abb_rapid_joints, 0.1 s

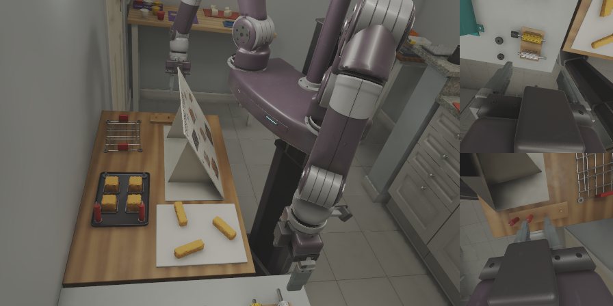R joints 77 20 68 71 19 37 -159, 169 -457 135, 14 29 -95, 91 -42 0, 32. L joints 37 22 34 99 0 26 -61, 343 403 227, -1 0 -100, -40 -92 0, 94. Torso joints 898. Base. Camera 753 642 822, -51 -61 -61, -83 54 15
T_ROB_R: MoveAbsJ [76.7,20.4,68.2,71.1,19.5,36.7,-159.2], vmax, fine, tool0;
T_ROB_R: g_MoveTo 31.9;
T_ROB_L: MoveAbsJ [37.1,21.8,33.5,99.3,-0.3,25.8,-60.6], vmax, fine, tool0;
T_ROB_L: g_MoveTo 94.0;
Set_torso [897.7];
Set_base [0.0,0.0,0.0];

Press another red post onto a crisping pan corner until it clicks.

T_ROB_R: MoveAbsJ [78.5,18.8,70.7,73.5,19.2,33.9,-161.3], vmax, fine, tool0;
T_ROB_L: MoveAbsJ [37.0,21.7,33.6,99.3,-0.3,25.7,-60.5], vmax, fine, tool0;
